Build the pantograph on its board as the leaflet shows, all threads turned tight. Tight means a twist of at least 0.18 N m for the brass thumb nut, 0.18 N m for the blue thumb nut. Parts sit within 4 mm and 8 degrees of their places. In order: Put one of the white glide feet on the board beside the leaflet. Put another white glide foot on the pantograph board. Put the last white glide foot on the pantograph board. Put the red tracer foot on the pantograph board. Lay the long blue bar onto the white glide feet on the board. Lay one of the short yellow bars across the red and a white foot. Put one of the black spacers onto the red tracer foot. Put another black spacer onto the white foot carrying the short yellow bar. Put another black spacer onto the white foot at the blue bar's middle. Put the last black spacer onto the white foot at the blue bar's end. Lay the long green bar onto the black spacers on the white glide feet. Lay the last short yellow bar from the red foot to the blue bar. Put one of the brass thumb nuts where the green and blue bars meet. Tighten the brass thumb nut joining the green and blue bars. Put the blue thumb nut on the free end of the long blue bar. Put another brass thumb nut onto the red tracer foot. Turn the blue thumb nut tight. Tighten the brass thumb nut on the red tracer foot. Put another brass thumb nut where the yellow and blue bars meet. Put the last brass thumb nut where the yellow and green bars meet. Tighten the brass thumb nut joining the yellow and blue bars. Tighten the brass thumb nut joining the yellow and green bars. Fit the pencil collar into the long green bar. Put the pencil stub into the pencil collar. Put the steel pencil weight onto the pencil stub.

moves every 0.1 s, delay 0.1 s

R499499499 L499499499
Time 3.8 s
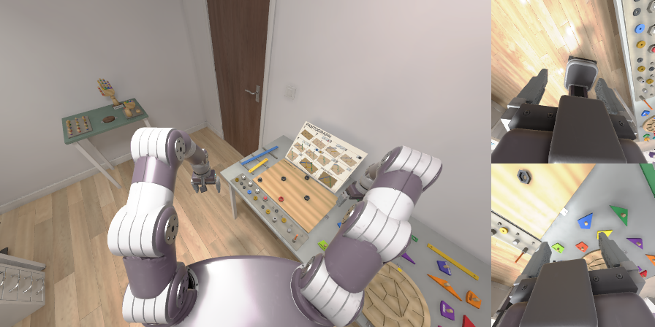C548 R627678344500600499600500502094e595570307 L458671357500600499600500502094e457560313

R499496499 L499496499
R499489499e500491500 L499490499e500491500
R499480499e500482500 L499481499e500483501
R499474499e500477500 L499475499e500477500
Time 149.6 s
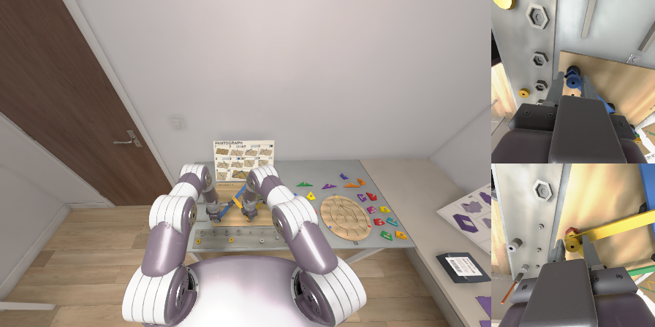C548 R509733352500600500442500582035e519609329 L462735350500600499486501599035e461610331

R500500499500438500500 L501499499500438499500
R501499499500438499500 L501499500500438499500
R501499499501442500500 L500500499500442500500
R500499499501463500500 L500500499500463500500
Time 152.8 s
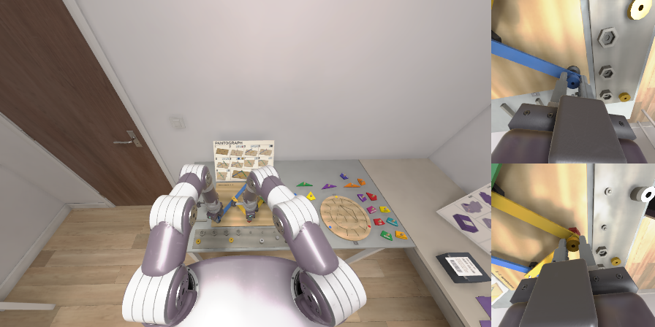C548 R509733351500600499499499400024e520610329 L462736350500600500453500411024e461611332

R500499500501562500500 L499499499500562501500
R500499500501558500500 L499499499500557501500
R500499500501537500500 L500499499500537500500
R500499500501514500500 L500499499500515500500
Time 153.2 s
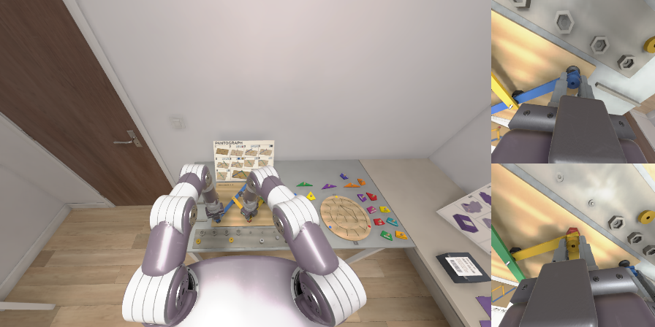C548 R509733351500600499425500434024e520610329 L462736350500600500403500475024e461611332

hold
hold
R500499500501475500511 L500499499500475500511
R500499500501451500500 L500499499500451500500
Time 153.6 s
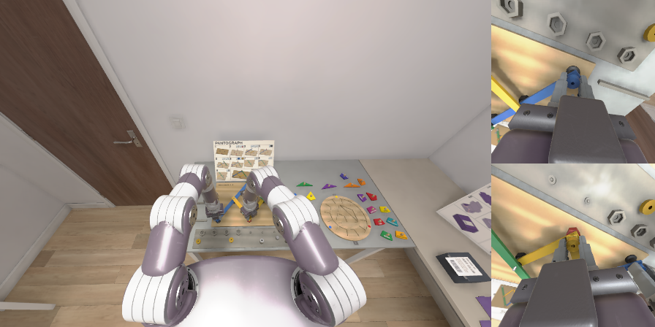C548 R509733351500600500423500436025e520610329 L462736350500600500403500478024e461611332

R500499499500439500500 L500499499500439500500
R500499499500438500500 L500498499500438500500
R501499499500438500500 L500498499500438500500
R501500498500438500500 L500499499500439500500
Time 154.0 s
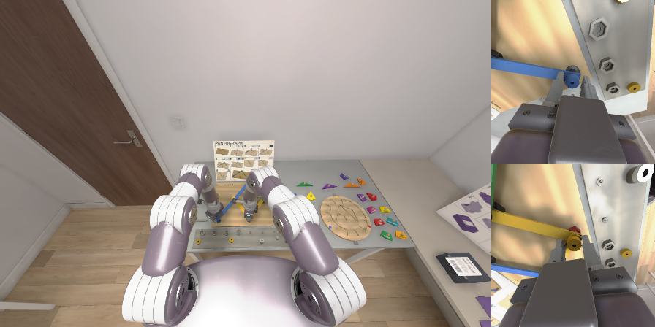C548 R509733352500600500499500400035e520610328 L462736349500600500453500412035e461610332

R501499499500439500500 L501499499500438500500
R500499499501439500500 L501499499500438500500
R500499499501438500500 L500499500500438500500
R500499499500438500500 L500499500500439499500
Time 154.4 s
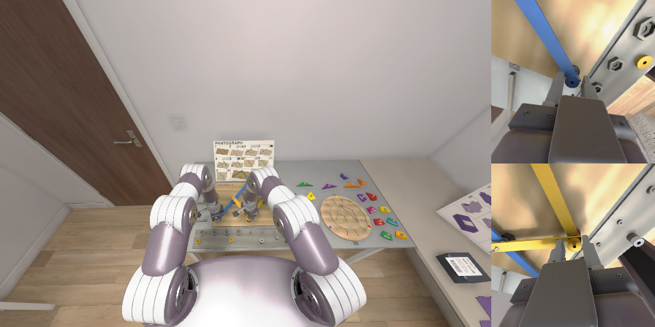C548 R509733352500600500577500436035e520610328 L462736349500600500539500408035e461610332

R500499500500438499500 L500499499500438499500
R501499499500438499500 L501499499500438500500
R501499498500439500500 L501499499500439500500
R501499499500438500500 L501499499500438500500
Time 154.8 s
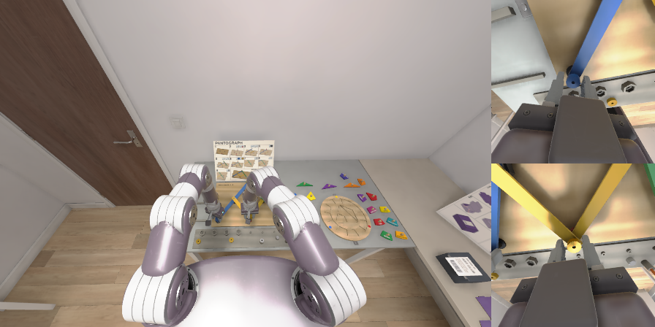C548 R509733352500600500598500519035e520610328 L462736350500600500596500472035e461610332

R500499499501438500500 L500499499500438500500
R500499499501438500500 L500499499500438500500
R500499499500438499500 L500499499500438499500
R501499500500439499500 L501499499501439499500
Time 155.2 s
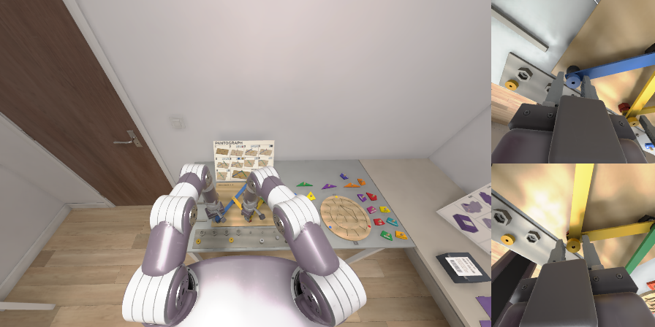C548 R509733352500600500547500588035e520610328 L462736350500600500582500557035e461610332

R501500499500438500500 L500499499501439500500
R500499499501438500500 L500499499500438500500
R500499499501438500500 L501499499500438499500
R500499499500439500500 L501499499500438499500
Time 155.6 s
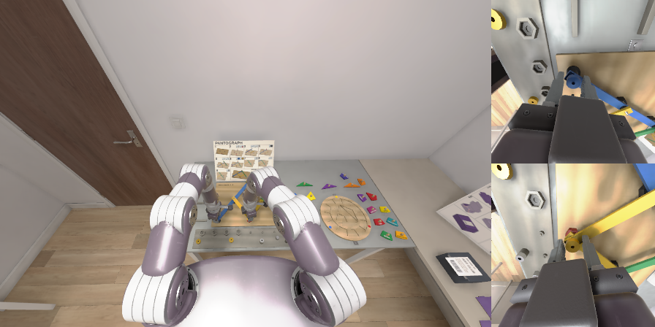C548 R509733352500600500461500592035e520610328 L462736350500600500508500600035e461610332

R501500499500439499500 L500499499500438500500
R501499499501438500500 L500499500500439500500
R500499499501438500500 L501500499500439500500
R501499499500443500500 L501499499500442500500
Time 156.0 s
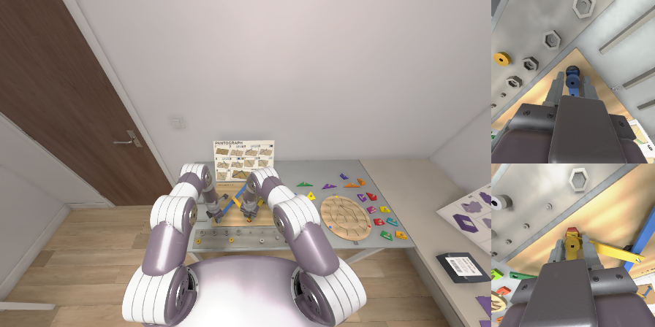C548 R509733352500600500404500529035e520610328 L462736350500600500428500570035e461610332

R501499499500463500500 L500499499500463500500
R500499499500485500500 L500499499500485500500
hold
hold
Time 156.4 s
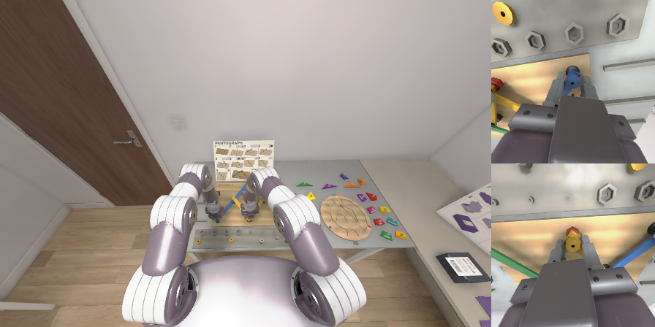C548 R509733352500600500401500485035e520610328 L462736350500600500405500531035e461610332

R501499499500525500485 L500499499501525500485
R501499499500550500500 L500499499501550500500
R501499499500561500500 L501499499500561500500
R500499499500562500500 L501499499500562501500
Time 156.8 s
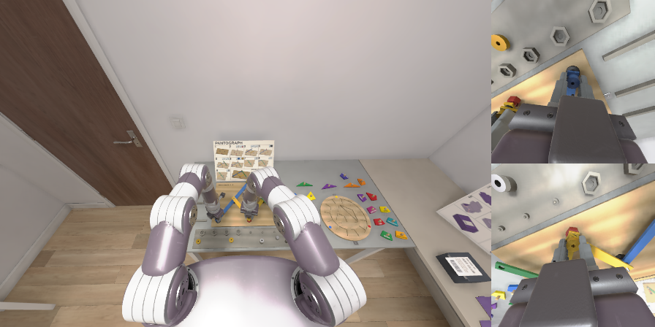C548 R509733352500600500404500529024e520610328 L462736350500600500428500570024e461610332

R500499499500562501493 L501499499500562501500
R500499499500562501504 L501499499500562500494
R499499499500561501500 L501499499500561500500
R499499500500562500500 L501499498500562500500
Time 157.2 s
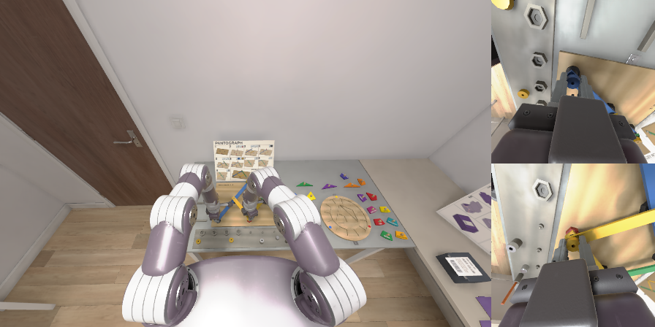C548 R510733351500600500462500593024e520610328 L462736350500600500508500600024e461610332

R499499500500562501500 L501499498500562501500
R499500500500562501500 L501499498500562501500
R499499500500562501500 L501499498500562500500
R499499500501562501500 L501499498500562500500
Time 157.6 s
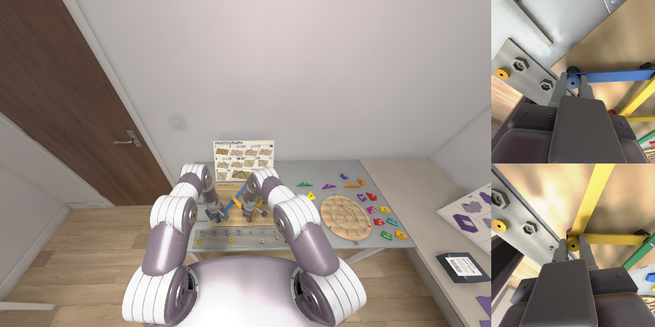C548 R510733351501600500548500588024e520610328 L462736350500600500582500557024e461610332

R499499500501562501500 L500499498500562501500
R499499500501561501500 L500499497500562501500
R499500500500561501500 L500499497500562501500
R499500500500562501500 L500499497500562501500
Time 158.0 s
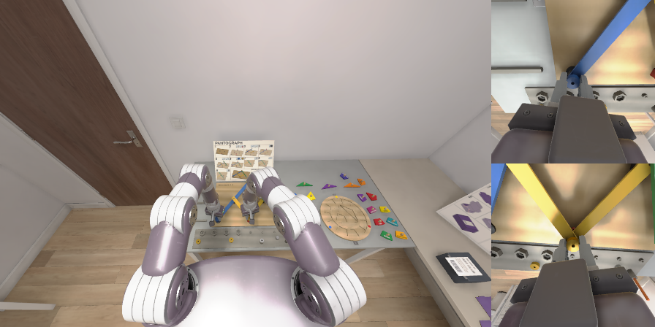C548 R509733351501600500598499519024e520610327 L462736350501600501596500472024e461610332

R499499500501562501500 L500499498500562501500
R500499500501562501500 L499499498500562501500
R500499500501562501500 L499499498500561501500
R499499501501562501500 L499499498500561502500
